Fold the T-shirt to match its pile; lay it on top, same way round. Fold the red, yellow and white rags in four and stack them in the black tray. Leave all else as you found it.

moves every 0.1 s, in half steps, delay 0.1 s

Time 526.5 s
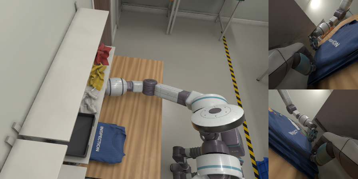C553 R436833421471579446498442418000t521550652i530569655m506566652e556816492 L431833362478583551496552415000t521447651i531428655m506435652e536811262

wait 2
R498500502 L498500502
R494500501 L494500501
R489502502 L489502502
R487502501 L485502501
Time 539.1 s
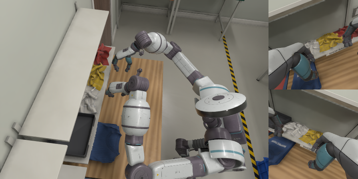C553 R501753482498598478400500510041t521527653i530588654m506589654e598769551 L497753431502597522600500490040t522472654i530412654m506412654e527755315

B487463500
B487462500
B486462500
B486461500
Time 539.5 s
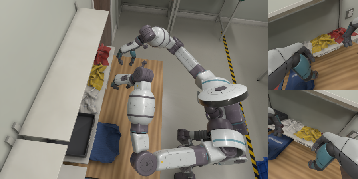C553 R508753497498597478400500510041t521527653i530588654m506589654e606769567 L504753447502597522600500490040t522472654i530412654m506412654e534755331

B486461500
B487461500
B487462500
B487462500
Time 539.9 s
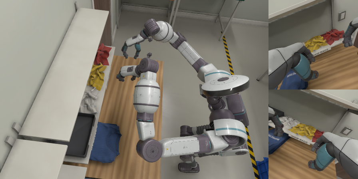C553 R517753515498597478400500510041t521527653i530588654m506589654e615769587 L512753465502597522600500490040t522472654i530412654m506412654e544755351

B487464500
B488465500
B488467499
B489469500
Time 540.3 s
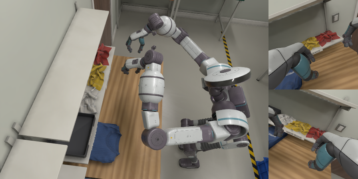C553 R523753529498597478400500510041t521527653i530588654m506589654e620769598 L519753478502597522600500490040t522472654i530412654m506412654e549755362

B490472500
B491474500
B492477500
B493480500
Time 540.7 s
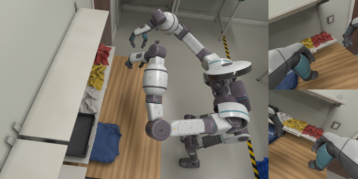C553 R530753542498597478400500510041t521527653i530588654m506589654e627769612 L525753492502597522600500490040t522472654i530412654m506412654e556755377

B494483500
B495486500
B496489500
B498493500
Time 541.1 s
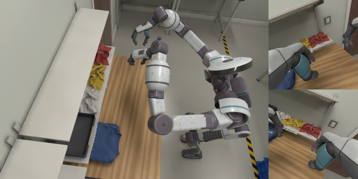C553 R533753549498597478400500510041t521527653i530588654m506589654e630769619 L528753499502597522600500490040t522472654i530412654m506412654e559755383

hold
hold
hold
hold
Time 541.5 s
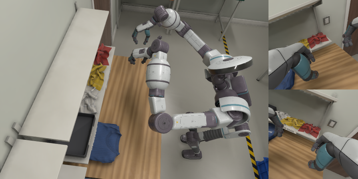C553 R533753550498597478400500510041t521527653i530588654m506589654e630769619 L528753500502597522600500490040t522472654i530412654m506412654e559755384

hold
R483500502502494500500 L485500505498506502500
R460500503506488501500t500501500m500499500 L464500506495512503500i500501500
R436502504508482502500t500504499i500499500 L441502507493518503500
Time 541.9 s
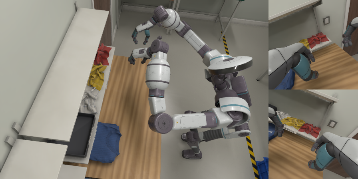C553 R532753550498598478400500508041t521527653i530588654m506589654e629769619 L527753500502598522599500489040t522472654i530412654m506412654e559755384

R419504506510476502500t500502500i499500500 L424504510491524504500t500499500m500501500
R406506508512470503500t500502500 L413504513490528506500e499496514
R400506508513468505500t500504500i500498500m500498500 L408506516490530508500t500498500i500501500m500502500
R404506507513470507500t500499500i500501500m500500501 L411506515490530508500m500501500
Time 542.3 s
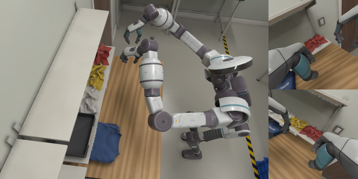C553 R513753552500599486401499487038t522530653i529588654m506588654e615768609 L509753502503599513595502469038t522471654i530413654m506413654e558754389

R410512507511472505500t500503500i500498500m500499500 L415512514490528506500m500501500
R414512507511476505500t500499500m500499500 L421510515492526506500i500501500
R423512505509478504500i500499500m500498499 L429510515494522507500t500499500m500501500
R432512503509482504500t500501500m500499500 L437510515494518507500t500496499i500501500
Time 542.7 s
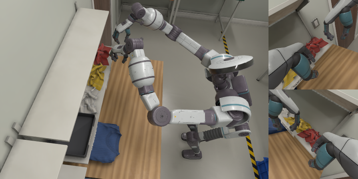C553 R493756553500600494406498467034t522532653i530586654m506587655e602766599 L491756504501600505587502450036t522470654i530414654m506414654e557754397

R440512503507486506500t500501500i500499500m500498500 L444512512494514507500t500498500m500502500
R448514503505490505500i500499500m500499500 L452514512497512505500t500497499i500501500m500501500
R456516503503492503500t500505499i500497499m500498499 L459516511499508504500t499501500
R464520498t500499500i500499500m500499500 L467518511500504502500e498500518
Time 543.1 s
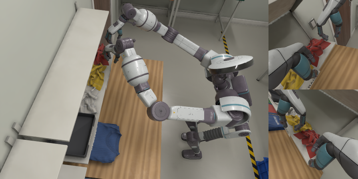C553 R481759554498600498410498457033t522532653i530585654m506585654e595765591 L480759507499600502581502441032t522467653i530415654m506415654e557754404

R470524497e488500489 L473524512500502502500e499502514
R475534492502500500500m500500501 L478532514
R479528491 L484532515
R486536491 L487536511
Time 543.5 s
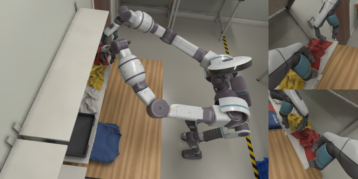C553 R475765552498600499410498456032t522532653i530584654m506584655e593766588 L474764509498600501580502440033t521469653i530415654m506415654e556756408

R487524493 L485524511
R493516494 L487514511
R497508497 L490508510
R498502500 L492504506
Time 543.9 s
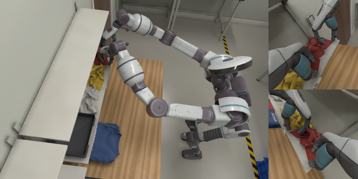C553 R472769551498600499410498456033t522531653i530584654m506584655e592768588 L471769511498600502580502440033t521469653i530415654m506415654e556758410

L495502503
hold
hold
hold
